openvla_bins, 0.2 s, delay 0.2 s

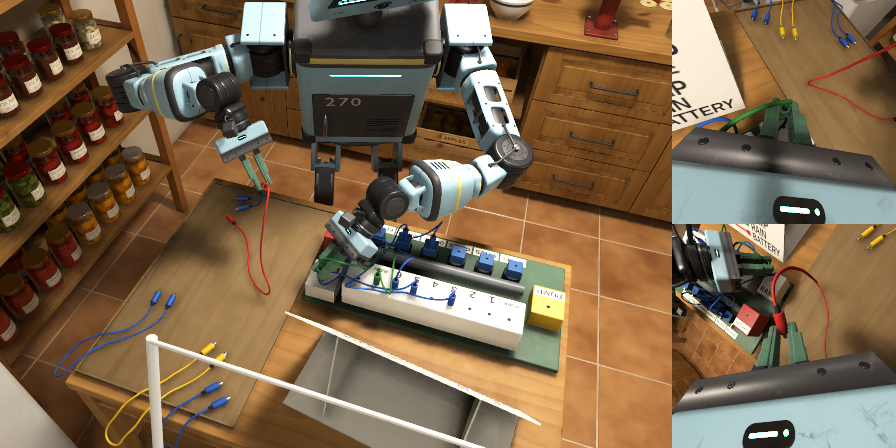R -158 -89 1172, 40 88 26, -88 45 -16, 13. L -32 98 1152, -66 73 20, -52 -63 57, 13. Base. Camera 1023, 1 -68 -73

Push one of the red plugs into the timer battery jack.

137 131 120 105 117 116 0 128 128 128 128 128 128 0 128 128 128
